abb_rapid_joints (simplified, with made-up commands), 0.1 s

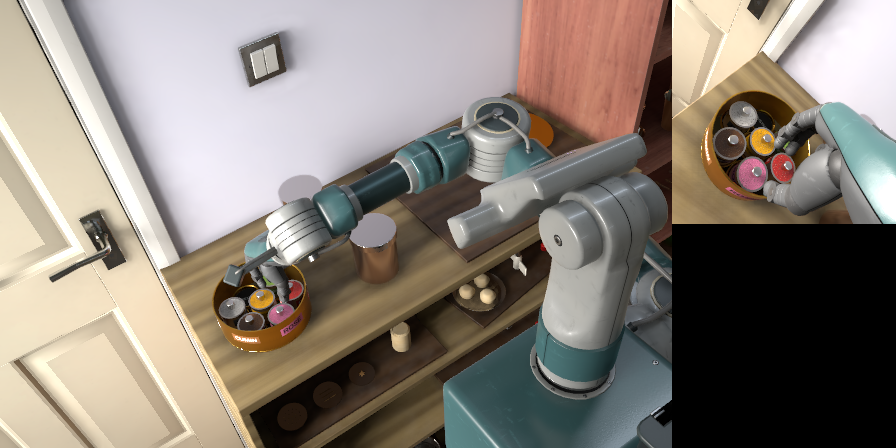R joints 99 9 -91 99 -118 84 -96, 522 154 115, 1 1 -100, 99 14 1, 36, tips 15 21 125, 24 72 125, 6 73 126, -10 41 63, -22 40 57. Torso joints 570. Base. Camera -173 320 900, 67 -28 -69, -51 -85 -14
MoveAbsJ [99.2,8.7,-91.3,98.7,-118.4,83.5,-95.6], v10, fine, tool0;
g_MoveTo 36.5;
Set_thumb [14.7,21.2,124.8];
Set_index [23.8,72.4,125.3];
Set_middle [5.8,73.0,125.5];
Set_ring [-10.4,40.8,62.8];
Set_little [-21.6,39.8,57.0];
Set_torso [569.8];
Set_base [0.0,0.0,0.0];

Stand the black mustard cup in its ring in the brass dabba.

MoveAbsJ [101.2,12.7,-89.8,101.7,-116.0,85.0,-96.4], v200, fine, tool0;
g_MoveTo 37.7;
Set_thumb [14.7,20.4,124.8];
Set_index [23.7,72.8,125.3];
Set_middle [5.8,73.3,125.5];
Set_ring [-10.4,40.3,65.7];
Set_little [-21.5,39.8,58.2];
Set_base [0.0,-0.1,0.0];
